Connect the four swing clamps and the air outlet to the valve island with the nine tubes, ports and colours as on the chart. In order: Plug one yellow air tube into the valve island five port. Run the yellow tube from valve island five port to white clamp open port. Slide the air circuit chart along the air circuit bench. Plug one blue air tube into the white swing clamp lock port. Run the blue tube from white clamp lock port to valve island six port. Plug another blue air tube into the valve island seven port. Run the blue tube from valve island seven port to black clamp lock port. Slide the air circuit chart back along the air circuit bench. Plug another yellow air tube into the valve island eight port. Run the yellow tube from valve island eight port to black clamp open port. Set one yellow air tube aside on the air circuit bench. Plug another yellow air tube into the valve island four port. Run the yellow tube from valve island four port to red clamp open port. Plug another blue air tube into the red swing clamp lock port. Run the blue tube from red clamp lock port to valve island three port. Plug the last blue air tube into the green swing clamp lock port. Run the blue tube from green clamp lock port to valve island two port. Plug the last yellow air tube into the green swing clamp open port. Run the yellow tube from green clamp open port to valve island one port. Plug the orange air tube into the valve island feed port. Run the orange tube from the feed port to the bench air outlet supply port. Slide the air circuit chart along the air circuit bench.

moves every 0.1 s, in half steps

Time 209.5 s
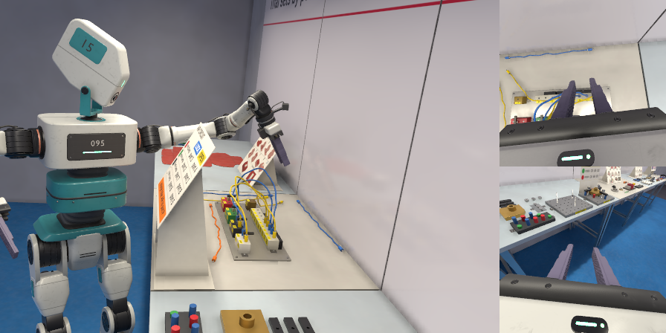C514 R360637496567547442435500424044e250597573 L544600658550586512524500403031e483581708

B478501440
B482501449
L502502501 B486501460
R504500499 B491501474
B495500489
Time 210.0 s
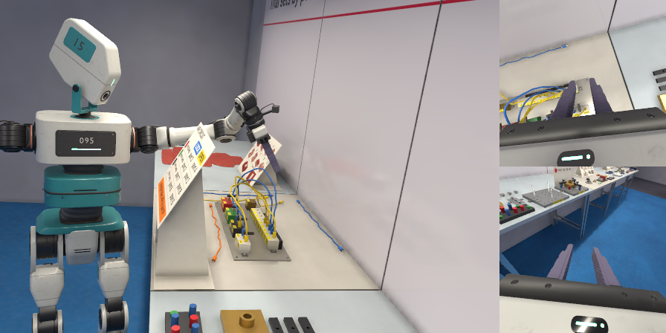C514 R325636506556547431422500437044e231597601 L535600633552586504506500400031e484581693

R506502498 L503502501 B493500499
B482500501
L499498504 B468500499
B455500498
B446500499
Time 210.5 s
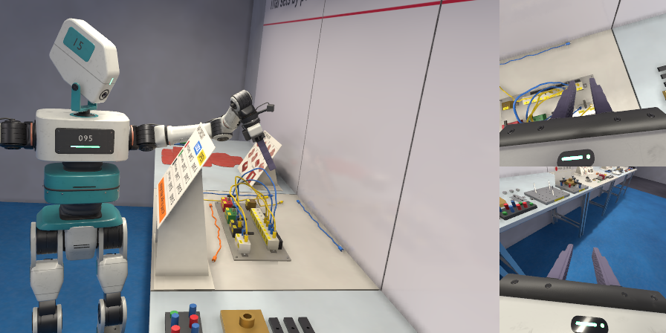C514 R320637517555547431422500437044e226596612 L531601644551586503506500400031e479581704

B441500499
B439500499
B441500498
B447500498
B457500499
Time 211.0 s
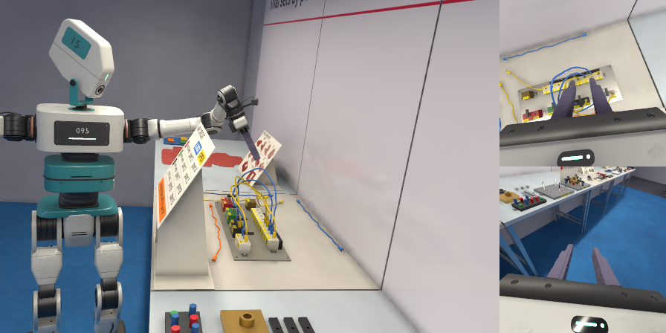C514 R306636547555547431422500438044e213597642 L517600673552586503505500400031e467581733

R501502497 B468500500
B482500500
B494500502
B501500512
B502500527
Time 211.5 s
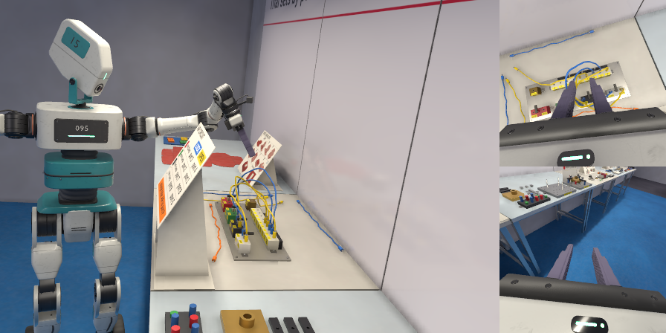C514 R305637555556547432423500437044e210597649 L514600683552586503506500400031e463581743

R503498501 L501500504 B500500542
R503498503 B499500554
R502498501 L502500506 B499500563
R502500500 B500500569
R502500500 L500500502500498500500 B500500570
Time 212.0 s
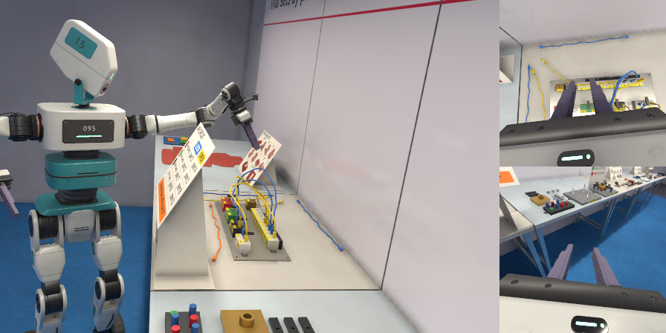C514 R341637554569547445437500422044e229596626 L519600724550586514527500404031e456582771

B499500567
B499500560
B500500551
R498500498 L500500496 B500500538
R498502498 B500500523
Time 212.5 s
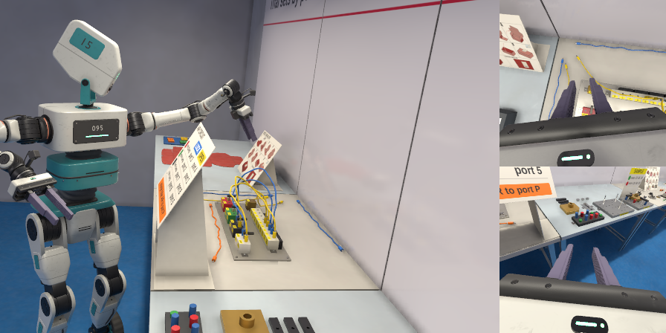C514 R377637561579547460455500411044e252596608 L515600764545586524548500412031e443581797

R496500498 B502500508
R496500500 L500498496 B511500500
B526500499
L505504494 B541500500
B551500500
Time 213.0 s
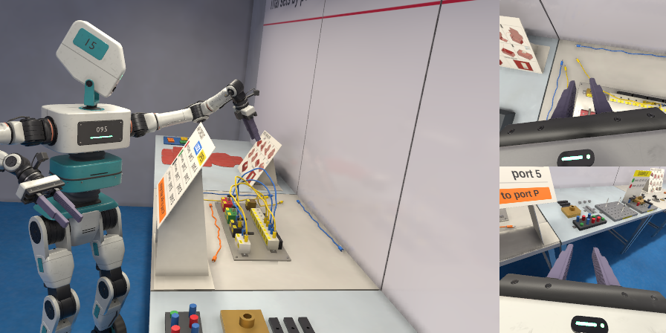C514 R384636557580547461456500410044e260597600 L520600762545586525549500413031e450581792

B555500499
L500498500500502500500 B554500499
R498500500 B547500499
B536500500
B521500500
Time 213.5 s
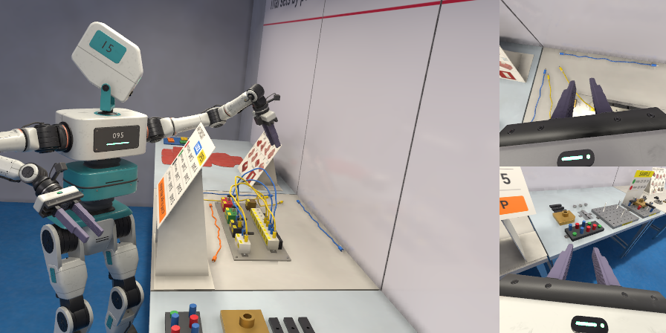C514 R406637537579547461456500410044e280597583 L543601741545586525548500412031e470581774

L496498504
hold
hold
hold
hold
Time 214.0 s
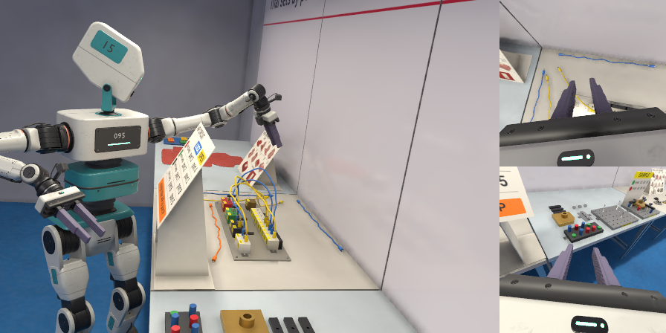C514 R407636536579547461456500410044e281597582 L543600741545586525548500412031e471581773

hold
hold
L506526517502496496500
L514552536505492492500
L519572550505488491500
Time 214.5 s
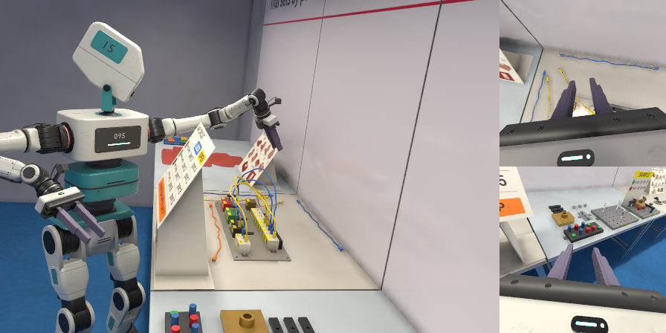C514 R407637536579547461456500410044e281597582 L544604743547584527550500413031e470585776

L522580557505486491500
L526582559505484491500
L529580562505484492500
L535578564505484494500
L535576566505482494500
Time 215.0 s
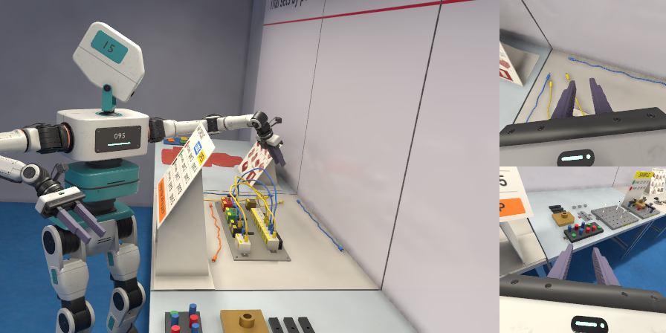C514 R407637536579547461456500410044e281597582 L553628761548579539562500422031e466593784

L531576564507482493500
L525578563509484489500
L519580563511484487500
L515582564514484485500
L513582564516486486500
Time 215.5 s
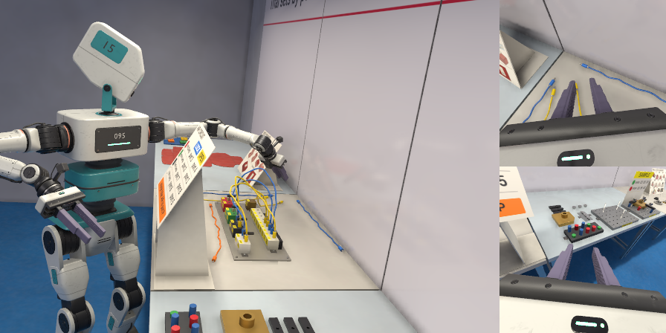C514 R407637536579547461456500410044e281597582 L559650778548569554575500433031e466597785

L511582562518486486500
L510582557518486486500e521510476
L509582549515486488500
L504570533511488491500
L500558514507490495500
